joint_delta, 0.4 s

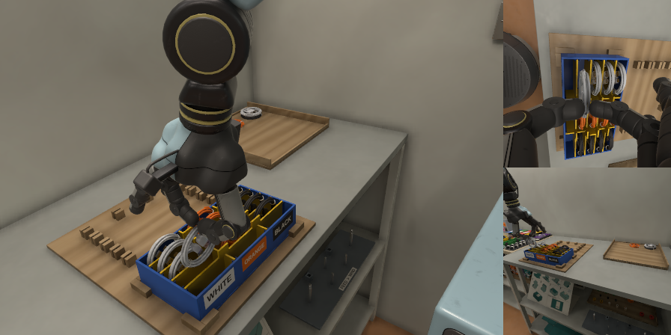R joints -42 14 -11 136 -9 18 34, 488 239 1015, 23 3 -97, 97 11 23, 4, tips 0 -15 157, 30 97 176, 0 12 160, -30 94 176. Torso joints 551. Base. Camera 136 476 1339, 62 -62 -49, -73 -68 -5

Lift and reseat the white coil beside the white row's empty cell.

R518517513486515506481496t500505497i500500500m500489494r500500500 B500500500
